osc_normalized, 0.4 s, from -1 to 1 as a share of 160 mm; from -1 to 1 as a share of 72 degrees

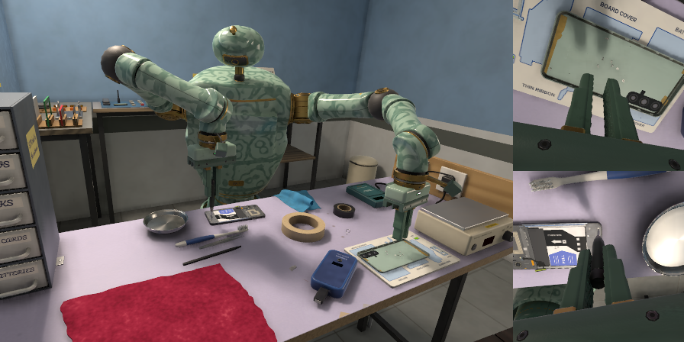R 550 -73 97, 0 -1 -100, 49 -87 1, 11. L 683 370 54, 7 2 -100, 53 -85 2, 12. Base. Camera 1282 -34 419, -94 9 -34, 8 100 5

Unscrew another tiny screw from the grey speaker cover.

[-0.007, 0.000, 0.031, -0.001, 0.002, -0.005, 1.00, 0.000, 0.000, 0.000, 0.000, 0.000, 0.000, 0.78, 0.000, 0.000, 0.000]
